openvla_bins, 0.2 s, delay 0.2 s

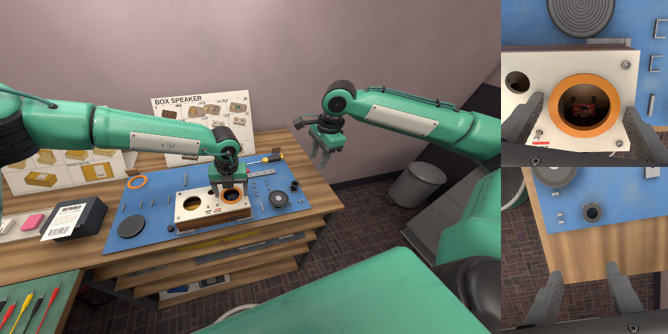R 223 -24 585, 1 72 70, -26 -67 69, 46. L -66 87 599, 1 71 70, 100 -4 3, 85. Base. Camera 573, 0 -72 -70

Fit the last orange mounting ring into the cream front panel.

128 128 128 128 128 128 107 122 118 121 128 128 128 198 128 128 128
